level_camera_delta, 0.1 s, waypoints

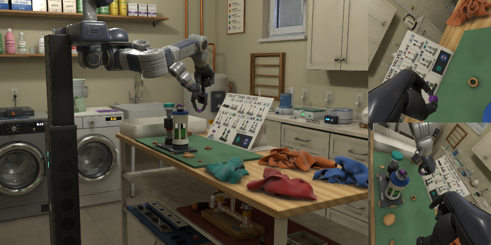R 74 135 1800, 0 100 0, 30 0 95, 46, tips 15 5 124, 15 89 126, 6 43 74, -10 40 66, -21 39 60. L 80 242 2086, 0 97 26, -100 0 -3, 5, tips 15 -32 124, 16 -59 125, 7 -45 63, -10 -43 56, -22 -42 51. Base. Camera 451, 0 15 99, 100 0 0

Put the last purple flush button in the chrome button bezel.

R500500501500501500499t500500500i500501500m500500500r500500500l499500499 L473474465500499501495t501491497i501509497m500500500r500500500l501501501 B501500500
